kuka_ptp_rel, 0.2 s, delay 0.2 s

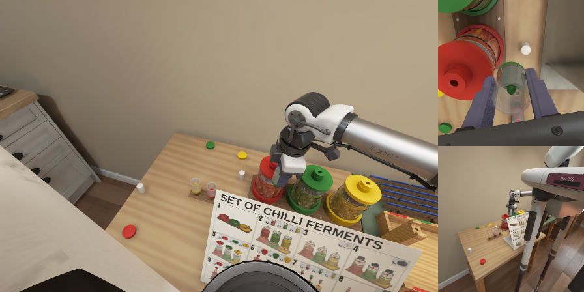R joints 60 108 -83 131 -72 83 -44, 593 49 220, 1 0 -100, -91 -42 -1, 34. Torso joints 678. Base. Camera 239 41 670, 59 35 -72, 51 -86 0

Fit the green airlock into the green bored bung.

PTP_REL {A1 0.88, A2 -0.38, A3 0.17, A4 -6.89, A5 0.13, A6 2.35, A7 -6.96}
GRIP(0.0)
